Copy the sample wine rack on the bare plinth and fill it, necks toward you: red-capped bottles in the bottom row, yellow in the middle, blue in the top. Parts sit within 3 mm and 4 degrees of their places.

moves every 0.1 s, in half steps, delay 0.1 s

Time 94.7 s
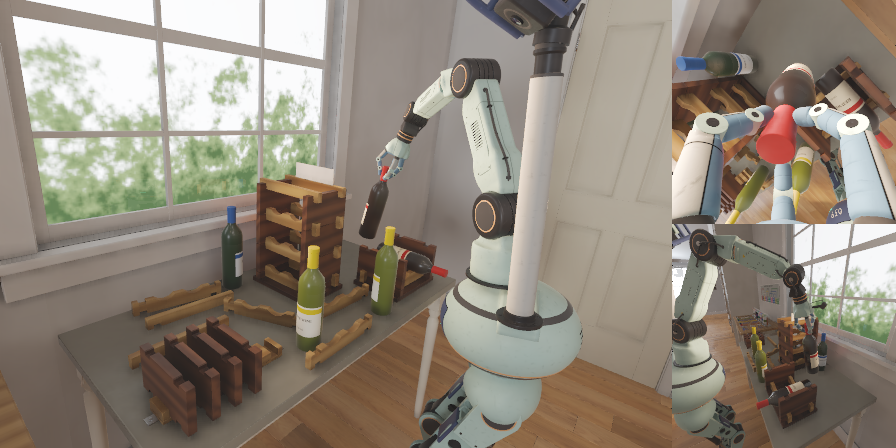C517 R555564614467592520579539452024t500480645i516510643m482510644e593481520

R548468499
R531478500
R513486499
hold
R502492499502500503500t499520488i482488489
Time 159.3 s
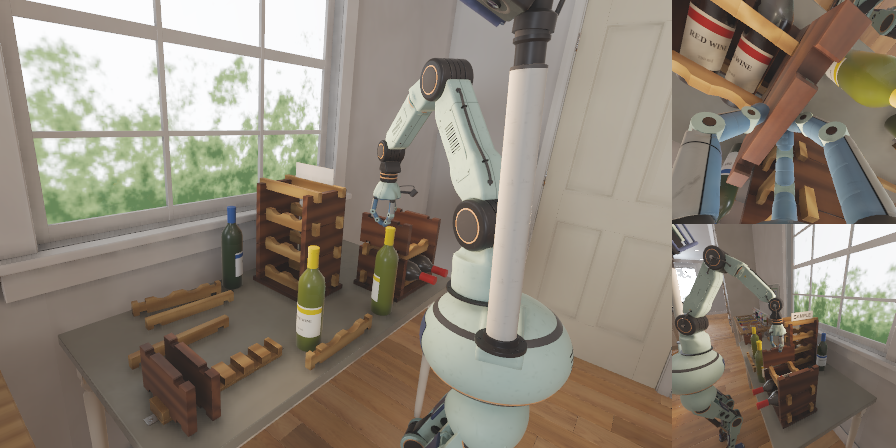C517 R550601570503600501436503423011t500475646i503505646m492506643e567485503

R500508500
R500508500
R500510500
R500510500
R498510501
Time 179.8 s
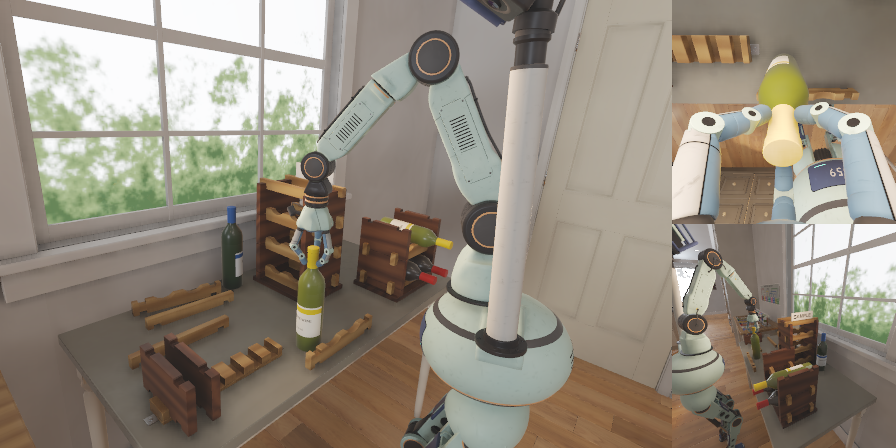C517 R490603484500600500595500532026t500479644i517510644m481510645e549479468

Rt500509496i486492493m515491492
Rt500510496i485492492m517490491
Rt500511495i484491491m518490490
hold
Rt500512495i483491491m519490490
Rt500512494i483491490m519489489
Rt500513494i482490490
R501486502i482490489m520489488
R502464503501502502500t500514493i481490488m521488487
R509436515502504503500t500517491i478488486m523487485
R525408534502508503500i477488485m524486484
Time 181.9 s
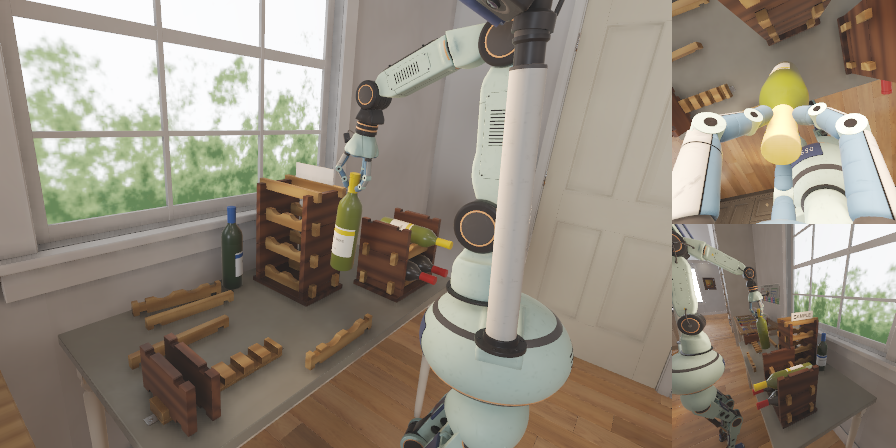C517 R518557522487598513599513498024t500479644i516509644m482510644e584469456

R558428582508522509500
R558428582508522509500
R558430582508520509500m524487486
R558430582507520512500
R560432583507522512500
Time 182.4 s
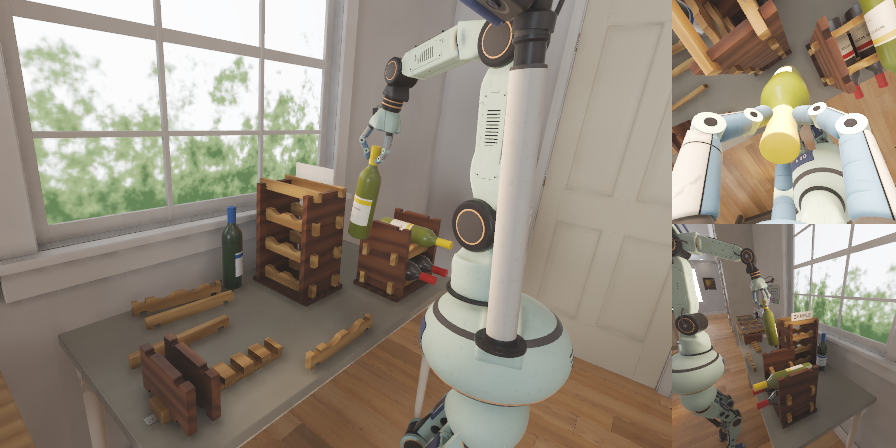C517 R534539545482596520595522480024t500479645i516508644m483510644e583469454

R560438583507522512500
R561450589507522515500
R562468596505524520500
R560492599506524525500
R552518597506524525500
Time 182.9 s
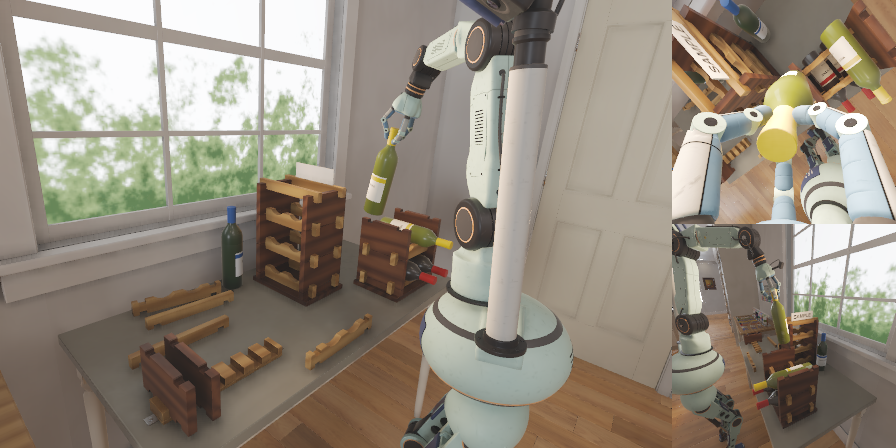C517 R550528570473592528584537461024t500479645i516508644m483510644e580470465

R538544587506524525500
R520574568505522527500
R505586544506520525500
R499582522504514519500
R497566507503508512500t500519490i477489485m523485485
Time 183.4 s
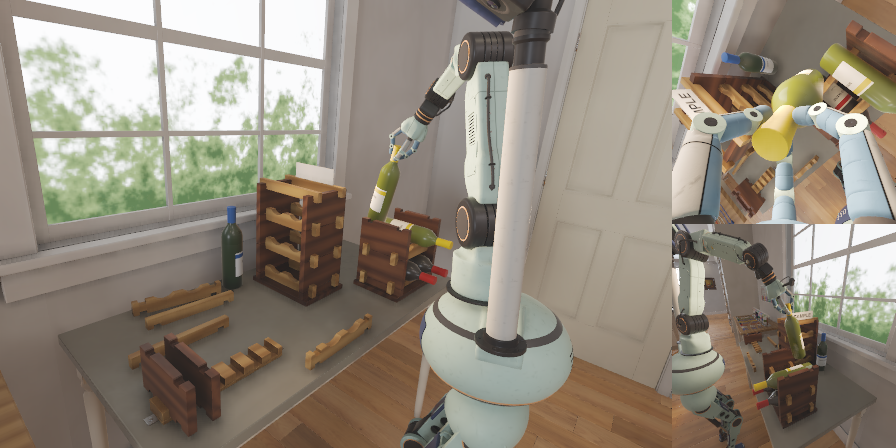C517 R557546590460584536565554447024t500479645i516509644m483511645e581473481

R497546499502504508500
R498526497
R500506496
R500496496
hold
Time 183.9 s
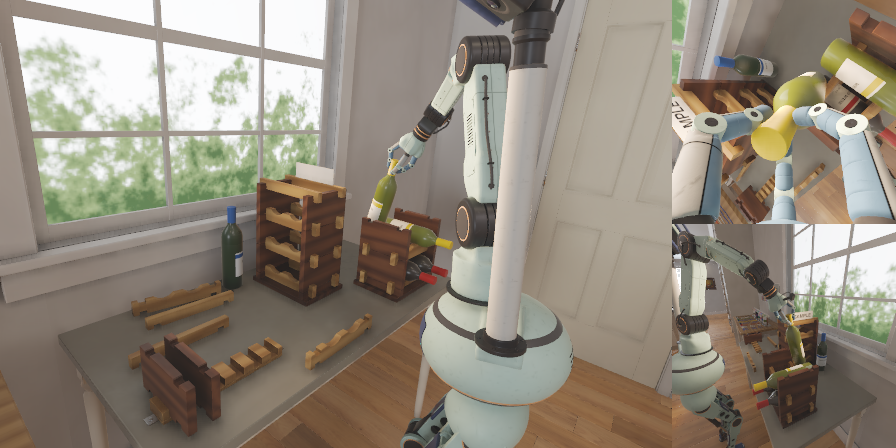C517 R556556591458583537562556445024t500479645i516510644m482511645e581474486

hold
R501492497504502502500
R499494498i479488486m523484485
R486506511505500504500
R475522520
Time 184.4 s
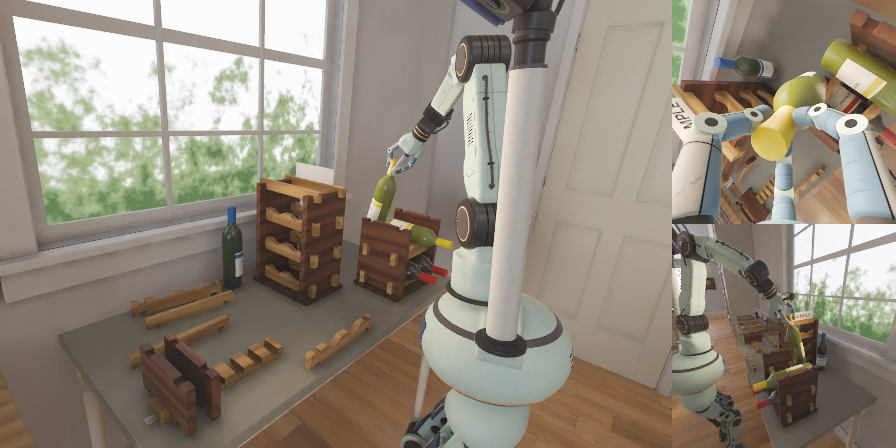C517 R555556591458582538561557445024t500479645i515509643m482510645e581474485

R480538514503500505500
R499544498
R528532474
R549516454
R556510450
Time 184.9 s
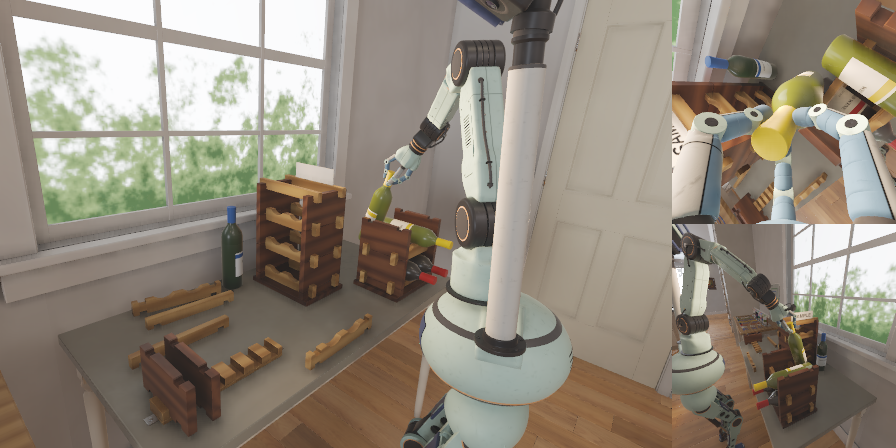C517 R555567591456581539560559446024t500479645i515510643m482510645e581476490

R554514451
R555520453503500501500
R554524454504500502500i480486486m525484483
R553530452503500505500
R552536455504500507500t500515492i479484485
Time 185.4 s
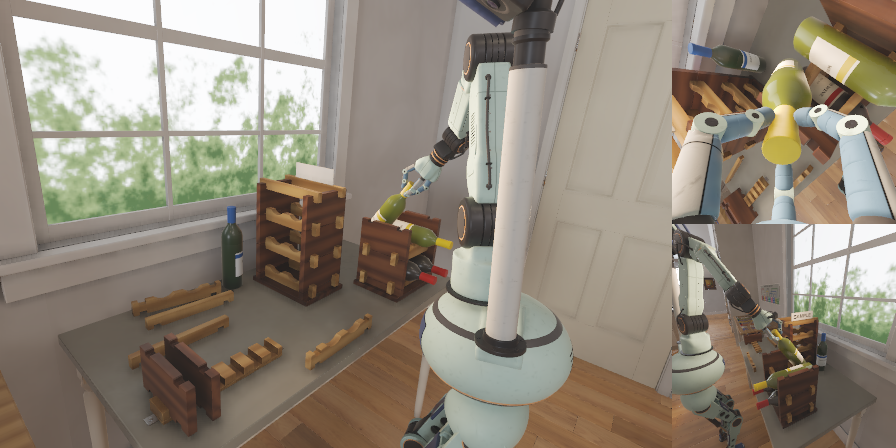C517 R570573578454578542559562448024t500482643i515511644m481511646e584473483

R549542457509500511500
R543548460511500514500t500513494i478483484m526482482
R540554462514498515500
R537558464515498517500m527483480
R533560469517500520500
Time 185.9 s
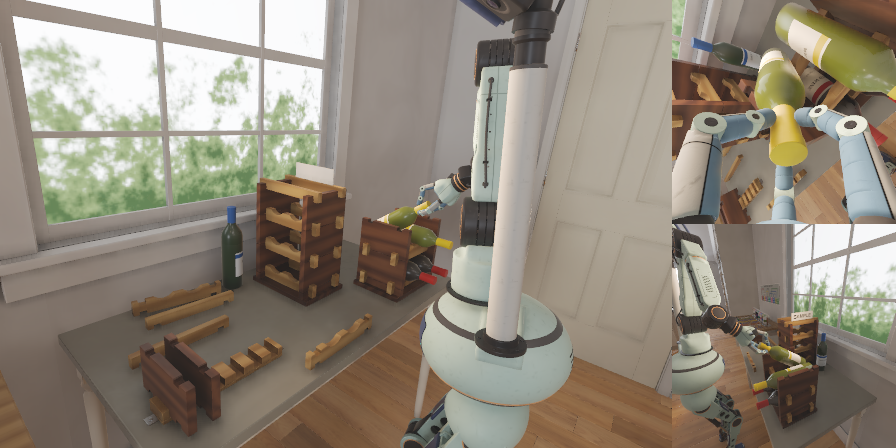C517 R582586568444566550549575456023t500483642i515512645m481512646e592475489

R530566473518500522500
R528566476519500519500t499511496i478483483
R524570478516500516500
R517566482513500513500
R513558487508498509500
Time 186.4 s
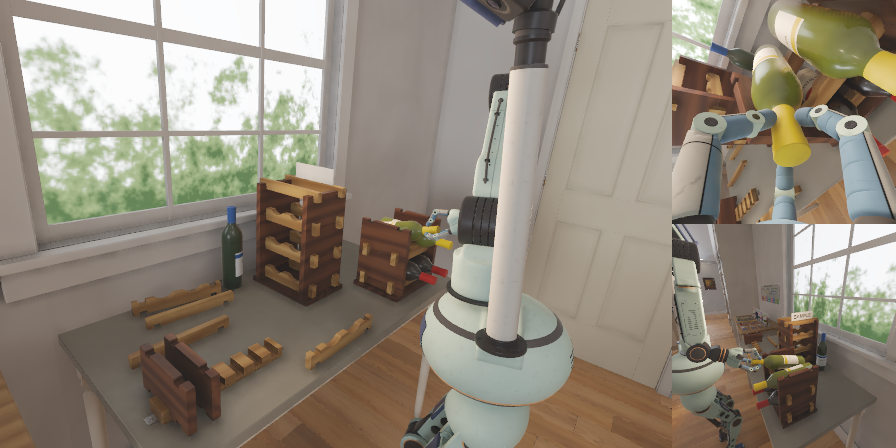C517 R589604561433544561532590471023t500484641i515512645m481512646e612490510

R508548490503498505500t499509497i477482482m528482479
R505542492501500502500
R504536495t499508498i477482481
R502530496t499507499
R501518497
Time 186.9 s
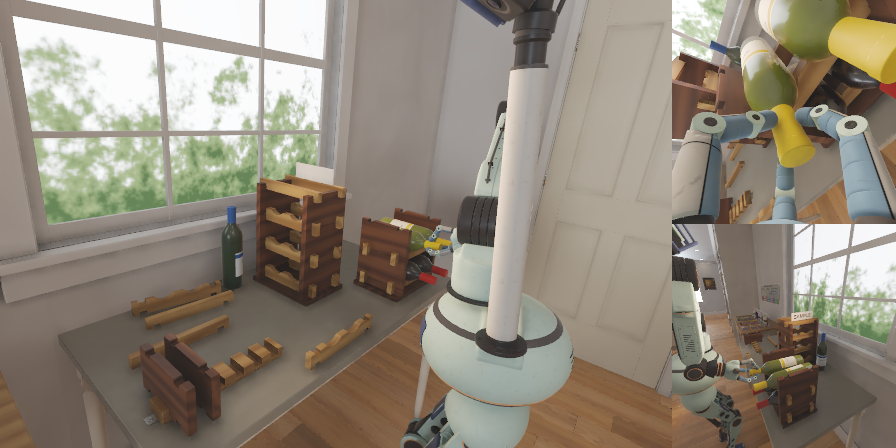C517 R592615559431537562527593475023t500485640i516512645m481513646e625506520

Rt499506500i476482480m529481478
R498500501
Rt499505501m529482478
hold
R496500505
R492500507t499504501i475482479m530482476
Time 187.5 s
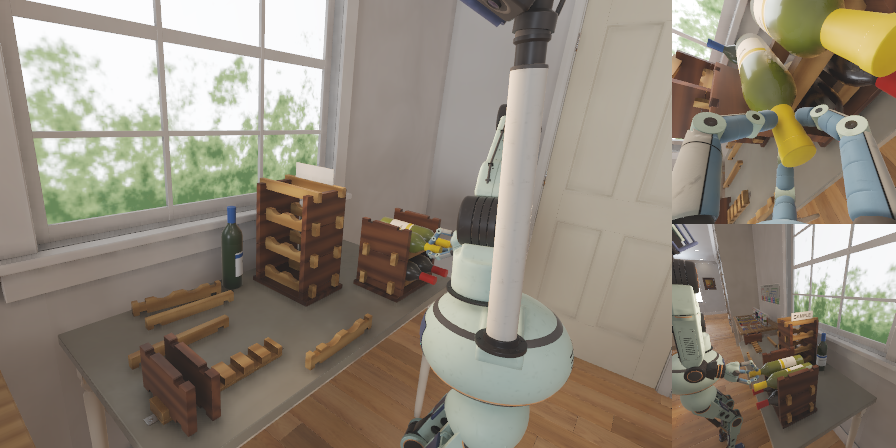C517 R592617559431537562527593475023t500485640i516512645m481513646e626508521

hold
hold
hold
R500500500501500502500t499504502
hold
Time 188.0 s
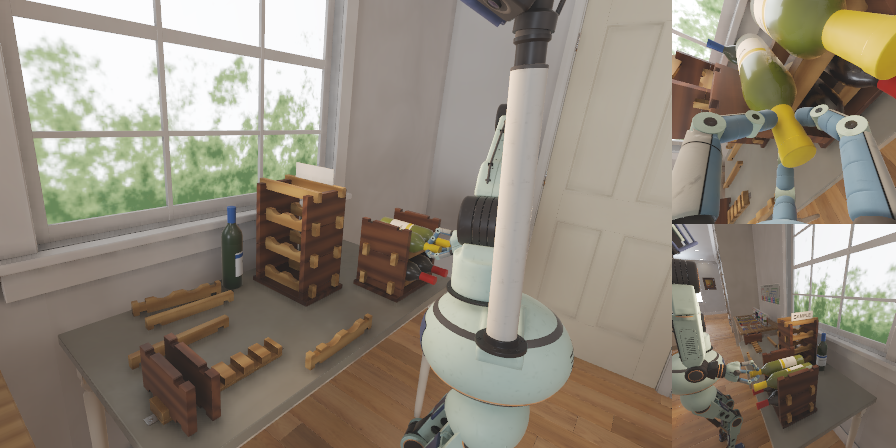C517 R592617560431537562527593475023t500484640i516512645m481513646e625508522

hold
Rt499507499i475484480m530484477
hold
R498500501497500495500t499505499i481489487m522488485
Rt500501500i494496497m507496497
